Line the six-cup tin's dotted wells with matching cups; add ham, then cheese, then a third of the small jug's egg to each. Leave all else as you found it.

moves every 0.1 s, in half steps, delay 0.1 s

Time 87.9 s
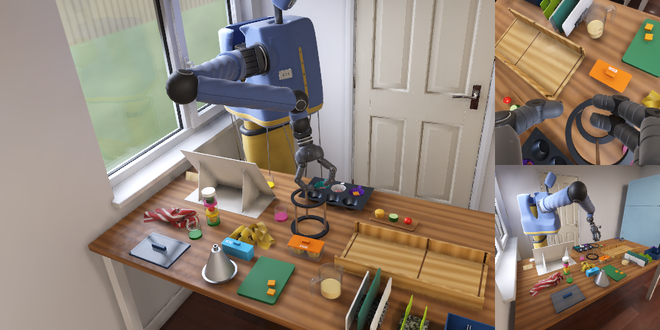C528 R545722602519590461402520500038t500468659i515530660m485529660e430607616

R419496405496510505500e417518537
R420498402496510505500e426518536
R422502402496510505500e435522532
R424510407501510504500e447522528
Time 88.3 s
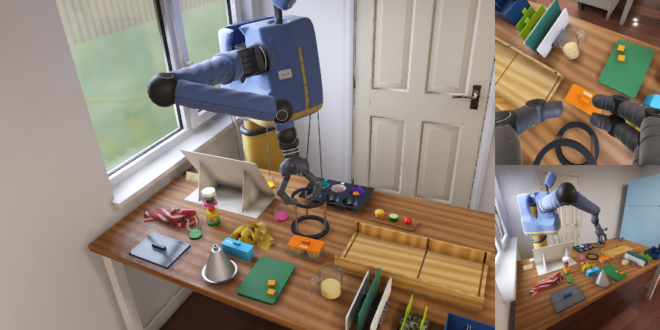C528 R526722580512590458402517507038t500468659i515530660m485529660e414610624

R428524410507508504500e464516520
R433538414513508506500
R437552420519508506500
R440566425524506505500
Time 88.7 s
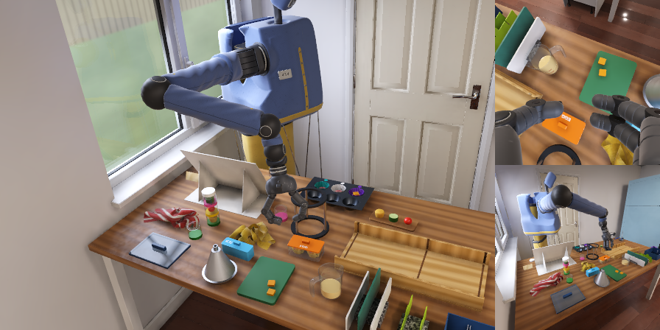C528 R512729563507594465402512514038t500468659i515530660m485529660e410613626

R443578428528506505500
R449586436532506506500e559524464
R460584446528504505500e566526462
R468578456522504503500e568530465
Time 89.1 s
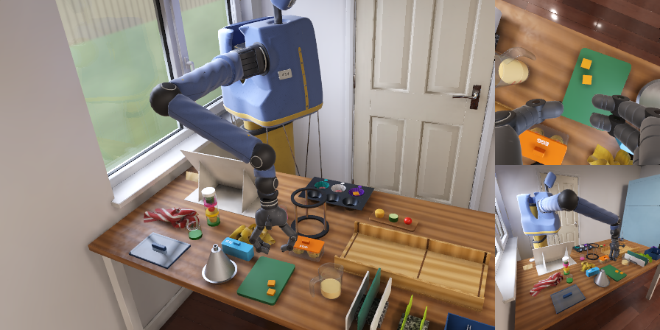C528 R499751547502599490402504520038t500469659i515530660m485529660e422619619

R474572469516504503500e560538470
R483560480510502503500e550536476
R490546491
R497534497502500501500
